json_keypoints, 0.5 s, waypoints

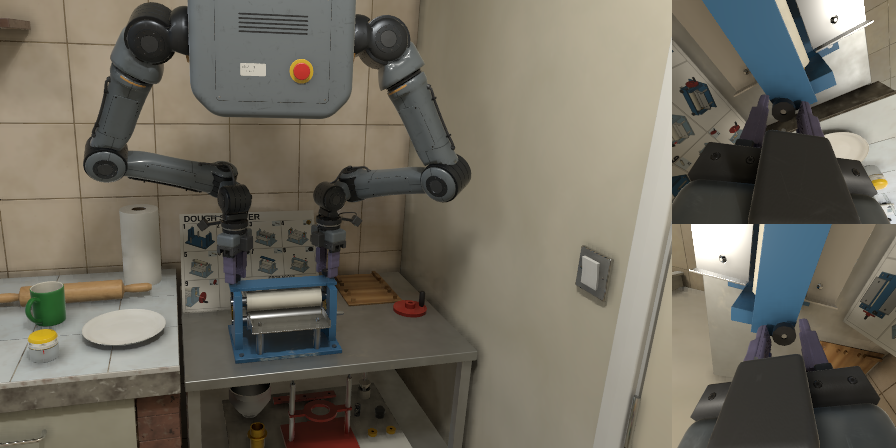R 201 -162 176, 0 0 -100, 84 54 0, 39. L 170 84 176, 0 0 -100, -85 52 0, 39. Base. Camera -1299 46 761, 95 -14 -29, -14 -99 4
{"right": {"points": [200.8, -162.0, 296.0, 176.4, -177.8, 175.9, 226.3, -146.1, 176.1]}, "left": {"points": [170.1, 85.0, 296.0, 144.7, 99.9, 176.0, 195.2, 69.1, 176.1]}, "base": [0.0, 0.0, 0.000]}

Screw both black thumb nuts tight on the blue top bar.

{"right": {"points": [201.4, -162.0, 295.0, 201.9, -191.6, 175.0, 200.2, -132.6, 175.0]}, "left": {"points": [170.6, 85.1, 295.4, 144.9, 70.3, 175.5, 196.5, 99.2, 175.4]}}
